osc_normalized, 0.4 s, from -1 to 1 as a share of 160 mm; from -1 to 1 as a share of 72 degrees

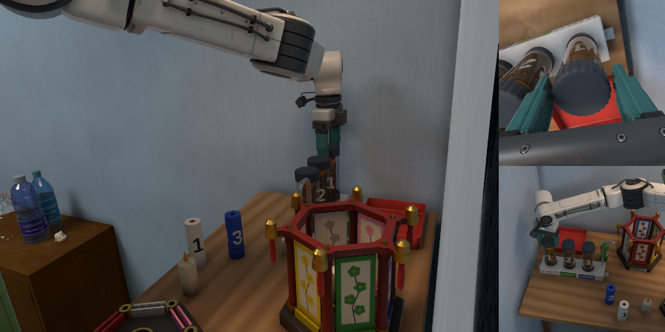R 610 596 181, 0 -1 -100, 32 95 -1, 67. Base. Camera 701 -395 490, -29 90 -32, 96 28 -9

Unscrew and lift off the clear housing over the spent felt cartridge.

[0.000, -0.001, -0.004, 0.000, 0.000, -0.003, 0.43, 0.000, 0.000, 0.000]
